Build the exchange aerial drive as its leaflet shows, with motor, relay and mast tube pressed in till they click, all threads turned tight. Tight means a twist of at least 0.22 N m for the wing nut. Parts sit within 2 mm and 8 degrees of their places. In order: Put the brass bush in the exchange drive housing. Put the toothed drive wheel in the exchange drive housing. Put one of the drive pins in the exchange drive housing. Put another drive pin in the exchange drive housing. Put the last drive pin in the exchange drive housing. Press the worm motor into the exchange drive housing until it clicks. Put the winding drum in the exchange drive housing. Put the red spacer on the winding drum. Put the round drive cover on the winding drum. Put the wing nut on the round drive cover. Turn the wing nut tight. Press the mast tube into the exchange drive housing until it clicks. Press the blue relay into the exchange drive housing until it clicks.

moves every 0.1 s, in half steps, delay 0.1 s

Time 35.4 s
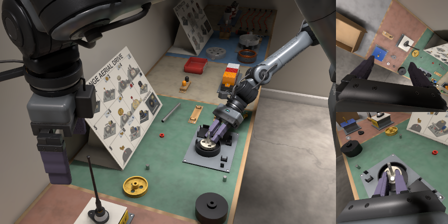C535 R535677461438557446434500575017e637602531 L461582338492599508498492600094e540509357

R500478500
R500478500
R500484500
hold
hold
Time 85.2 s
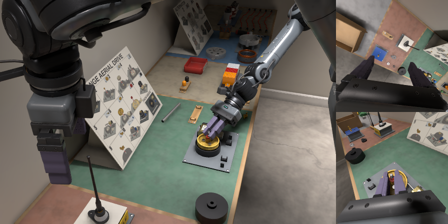C535 R531671459436553444434500576018e624588534 L461582338492599508498492600094e540509357

hold
R500500500
hold
hold
R500484500
R500468498
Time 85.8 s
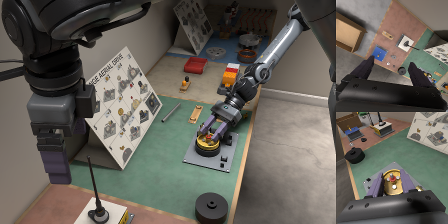C535 R531671459436553444435500576044e624588534 L461582338492599508498492600094e540509357

R500452486502498500500
R501444465502496498500
R500464437502494498500e470492501
R500490413502492498500e437508496
R498500401504492497500e419520489
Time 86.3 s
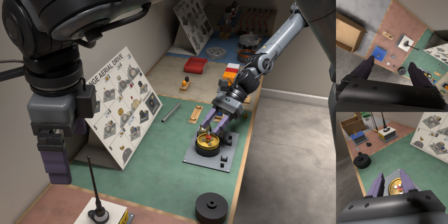C535 R532660451438554443433500574044e624585535 L461582338492599508498492600094e540509357

R500502399504492497500e412520484
R500500401502492498500
R501500403503492495500
R503502402503492495500
R500500401504492497500e404520455
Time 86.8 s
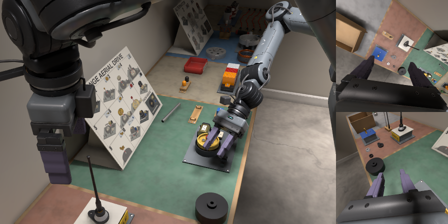C535 R531660423444558440427500568044e600591530 L461582338492599508498492600094e540509357

R501500403504492497500e404518446
R500502409502494498500e414516443
R498510425502494498500e433518446
R497516442e452522455
R495520466502498500500
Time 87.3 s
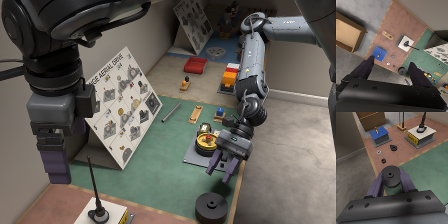C535 R531661398450560438422500563044e576596515 L461582338491599508498492600094e540509357

R496518485
R497514496
R500508498
hold
hold
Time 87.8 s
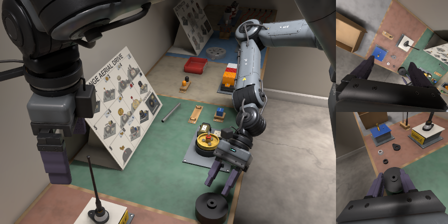C535 R530666393451561438422500562044e572600510 L461582338492599508498492600094e540509357

hold
hold
R495510495
R490522489
R487534484
R488542486
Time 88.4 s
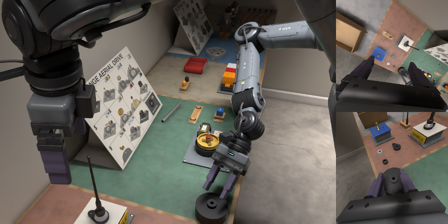C535 R529669391450561438422500562044e571602509 L461582338491599508498492600094e540509357

R493536491
R498524498
R500510500
hold
hold
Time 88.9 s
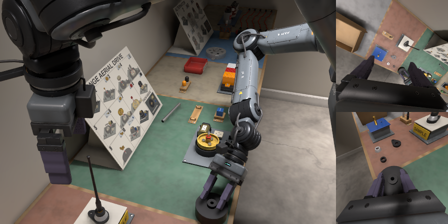C535 R527676389450561438422500562044e570607506 L461582338492599508498492600094e540509357

R500500500500500500477
hold
hold
hold
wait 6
R501486504
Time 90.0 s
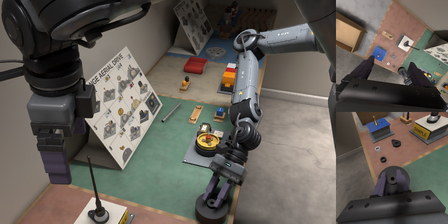C535 R527676389450561438422500562027e570607506 L461582338492599508498492600094e540509357

R502470512
R500462540500502500500
R501460571500506500500e539454557
R506460588500506500500e557450564
R507462592500506500500e569452564
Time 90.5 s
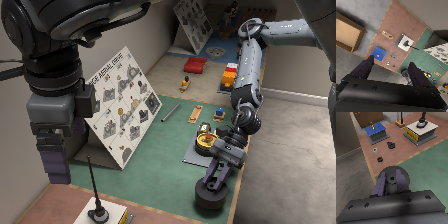C535 R528667401449561440424500565027e575600513 L461582338492599508498492600094e540509357

R505464594500508500500e576452561
R505464594500508500500
R505464594500506500500
R505464594500506500500
R505464592500508500500
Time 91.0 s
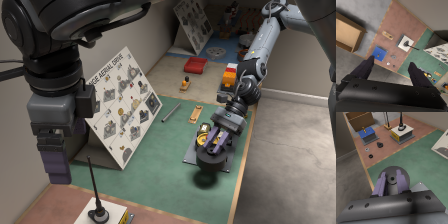C535 R530657427445561443428500569027e597587529 L461582338492599508498492600094e540509357

R503464593500508500500
R503464593500506500500
R504468590500506500500
R504486576500506500500
R503506558500506500500
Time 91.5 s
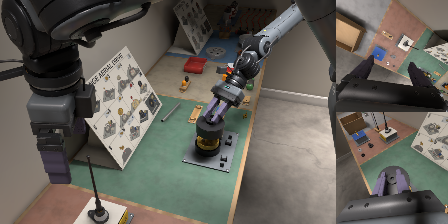C535 R531647453441561447433500574027e625579535 L461582338492599508498492600094e540509357

R501520530
R500524510
R498516502
R500508500
hold
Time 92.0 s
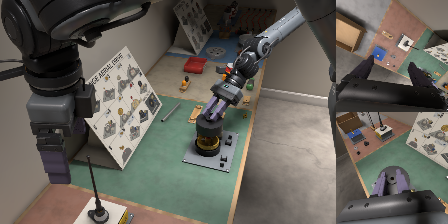C535 R531652459440561448434500575027e630580535 L461582338491599508498492600094e540509357

hold
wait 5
R500512500
R498526500
R498538500e480502501
R502542498e482506501
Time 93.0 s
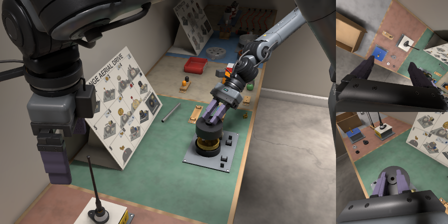C535 R531656459440561448434500575027e629581535 L461582338492599508498492600094e540509357

R500532500e488510500
R502522500
R500514500
R500514500
R500518500
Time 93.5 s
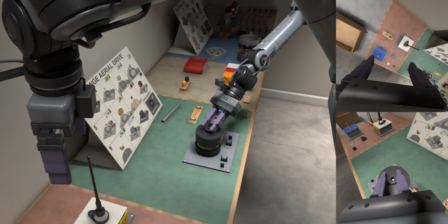C535 R531663459440561448434500575027e625583535 L461582338492599508498492600094e540510357

R500522500
R500520500
R500514500
R500508500
hold
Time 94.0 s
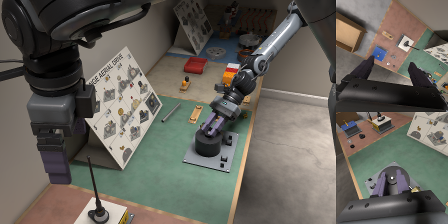C535 R531668459440561448434500575027e623585535 L461582338492599508498492600094e540510357

hold
R500504500500500500512
hold
hold
hold
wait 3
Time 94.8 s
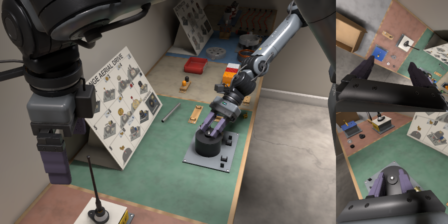C535 R531668459440561448434500575039e623585535 L461582338492599508498492600094e540510357

hold
R507488505
R516476514502500498500
R534478533509496491500
R549490555515492481500
R562508569523488476500
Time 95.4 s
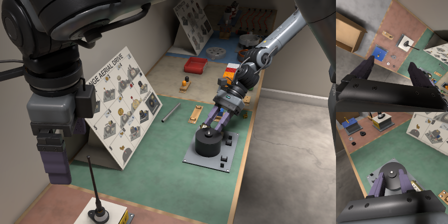C535 R537664464444566450433500574039e630582535 L461582338492599508498492600094e540510357

R567522576530486471500
R569526578531486469500
R569526580532484471500
R572528582534484470500
R570526582534486472500
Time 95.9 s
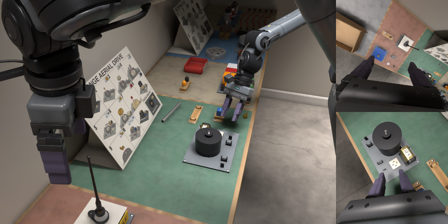C535 R556670485471589466423500564039e640579535 L461582338492599508498492600094e540510357

R568524582534486474500
R567522580534486474500
R558518570531488477500
R546516558525490482500e490496504
R533512539518492489500e494496503
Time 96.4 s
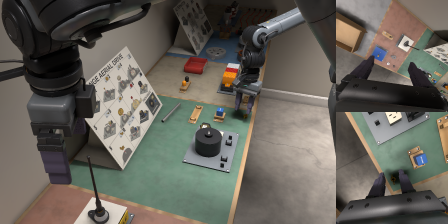C535 R573676506495600492416500555039e640578534 L461582338492599508498492600094e540510357

R520506525513494492500e496496503
R512504514e496498501
R505502507504500497500
hold
hold
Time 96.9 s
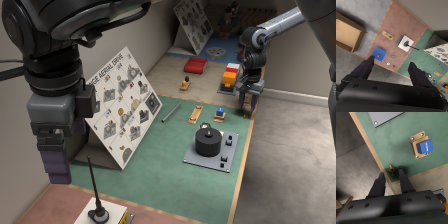C535 R577677511500600500415500552039e640578535 L461582338492599508498492600094e540509357

R500500500
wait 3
R500512500
R500526500
R500536498
R500540498
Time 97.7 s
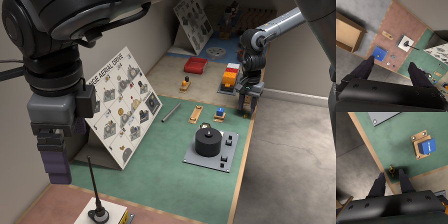C535 R577680511500600500415500552039e638578535 L461582338492599508498492600094e540509357

R500532500
R500520500
R500510500
hold
hold
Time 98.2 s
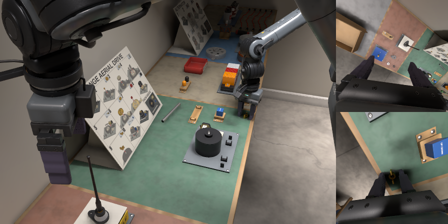C535 R577687511500600500415500552039e635579535 L461582338491599508498492600094e540509357

hold
R500500500500500500472
hold
hold
hold
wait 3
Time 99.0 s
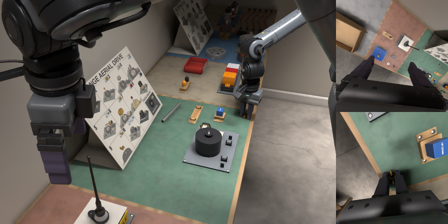C535 R577687511500600500415500552018e635579535 L461582338492599508498492600094e540509357

hold
R500500502500500500493
hold
R500500500
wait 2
R497482496
R490466487500502500500
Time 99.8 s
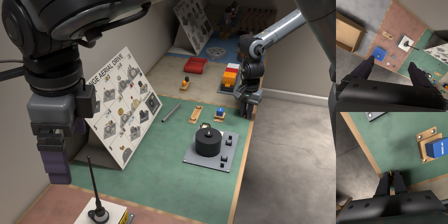C535 R577687511500600500415500552017e635579535 L461582338492599508498492600094e540509357

R468462465500506500500
R446462442500510500500
R434464428500512500500e403484501
R433466424500512500500e392482493
R433466424500514500500e394482484
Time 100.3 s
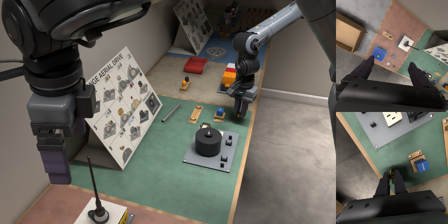C535 R567677499500600500418500558017e622577535 L461582338491599508498492600094e540509357

R433466422498514500500e395484476
R433466422498512500500e396480468
R433466424500512500500
R433464424500514500500e404470457
R435466425500514500500e406460446
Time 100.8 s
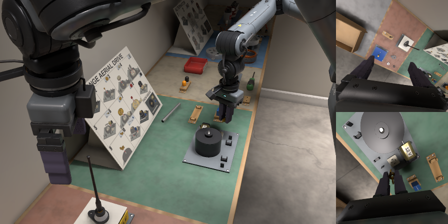C535 R548668478500600500426500567017e593572528 L461582338492599508498492600094e540509357

R441470434500512500500e423470449
R451478445498510500500e442474455
R468496463e460478464
R483512480500502500500e474492478
R493514493e489504492
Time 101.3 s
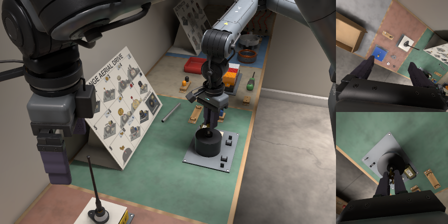C535 R534661461500600500433500574017e573563515 L461582338491599508498492600094e540509357

Re498502498
R500504502
hold
hold
hold
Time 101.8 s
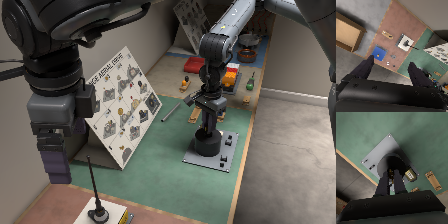C535 R533664460500600500433500575017e572564514 L461582338492599508498492600094e540509357

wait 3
R502504500
R502508500
R502510500
R500510500
R500510500
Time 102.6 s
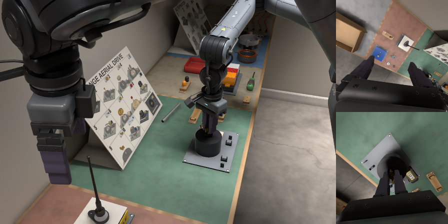C535 R533665460500600500433500575017e571565514 L461582338492599508498492600094e540509357

R500508500500508500500
R500504500500546500500
R500502500500586500500
R500502500500604500500e503512504
R500502500500606500500
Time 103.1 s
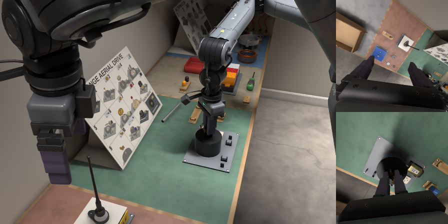C535 R533667460500600500472500596017e572567515 L461582338492599508498492600094e540509357

R500502500500606500500
R500502500500600500500
R500502500500562500500
R500502500500522500500
hold
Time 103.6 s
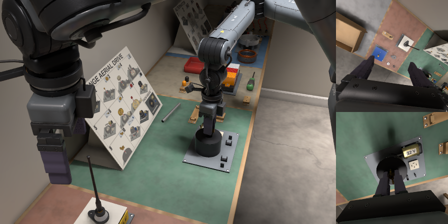C535 R533667460500600500547500588017e572571516 L461582338492599508498492600094e540509357

hold
R500502500500500500529
hold
hold
hold
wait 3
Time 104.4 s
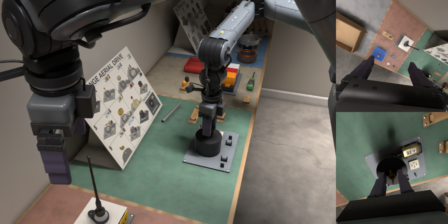C535 R533667460500600500548500588041e572571516 L461582338492599508498492600094e540510357

hold
R502498502
R505490507e504476501
R504482514e506460499
R487486522500490500500
R472496531500480500500
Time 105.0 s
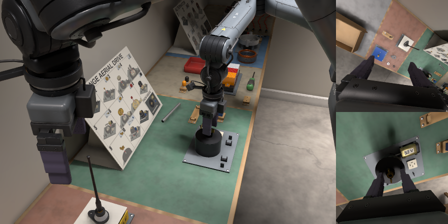C535 R534665462500600500548500588046e573567516 L461582338491599508498492600094e540509357

R475498534500478500500
R487500532500478500500
R506500527500478500500
R522500525502478500500
R537500514502478500500
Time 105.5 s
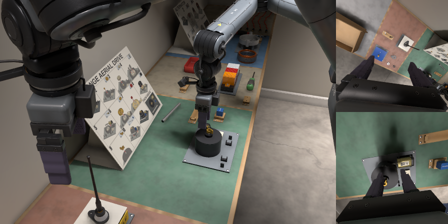C535 R530664469500600499529501596046e576565518 L461582337491599508498492600094e540510357

R543502501500478500500
R541502489500476500500
R533500481500476500500
R516500473500478500500e486492488
R499500468500478498500
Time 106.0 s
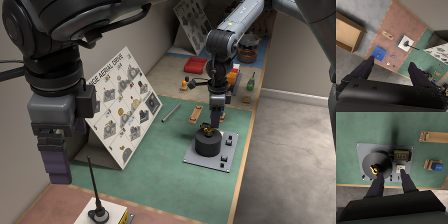C535 R539664469499600500507500600046e581565521 L461582338492599508498492600094e540510357

R483500468500478498500
R467502471500476500500
R454500481498476500500
R446500490498478500500
R448500502500478500500
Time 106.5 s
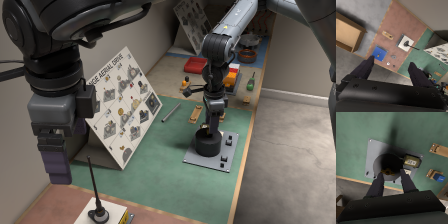C535 R534664463500600500485500599046e573563515 L461582338492599508498492600094e540509357

R459500513500478500500
R475500524500478502500
R491498530500478502500
R507498533500478500500
R523500533500478500500
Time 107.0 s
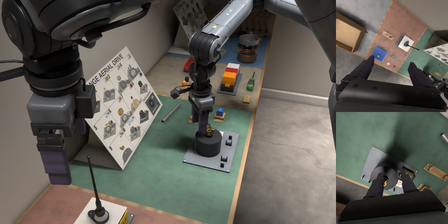C535 R524664466500600500464500593046e571563513 L461582337492599508498492600094e540509357

R534502525502478500500
R543502515502478500500
R536500500500478500500
R528500485500478500500
R514500471500478500500
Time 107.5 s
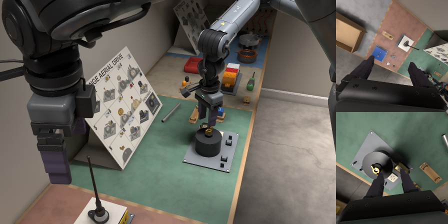C535 R533664471500600500445500584046e578562519 L461582338492599508498492600094e540509357

R504502461500476498500
R487502456500476498500
R471500456500478500500
R461500462498478500500
R457500474498478500500
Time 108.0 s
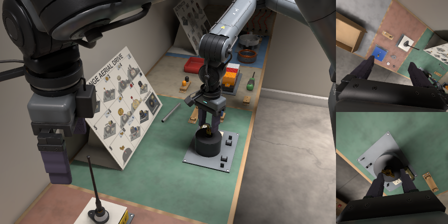C535 R531665462500600501428499570046e571562513 L461582338492599508498492600094e540509357

R460500492500478500500
R466498503500480500500
R481498505500488500500
hold
R498500502
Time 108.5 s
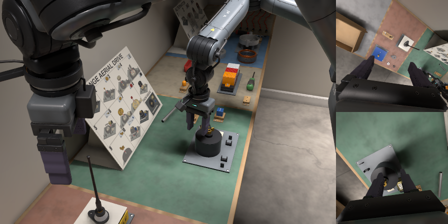C535 R522664459500600500417500555046e565561508 L461582338492599508498492600094e540509357

hold
R499500504500498502500
R497500517500490502500
R497500531500482500500
R506500540500478500500
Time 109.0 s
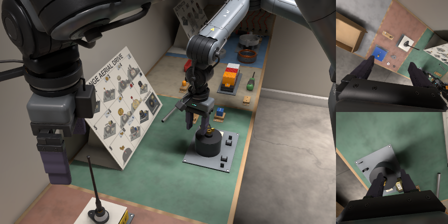C535 R522664460500600500415500552046e566561508 L461582338492599508498492600094e540509357

R516500540500476500500
R525502532502476500500
R529502520502478500500
R530500499500478500500
R528500483500478498500
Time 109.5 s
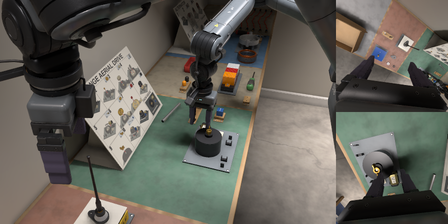C535 R526665468499600500406499533046e572560514 L461582338491599508498492600094e540509357

R523500468500476498500
R513500455500476498500
R502502447500478498500
R489502445500478500500
R479500455500478500500
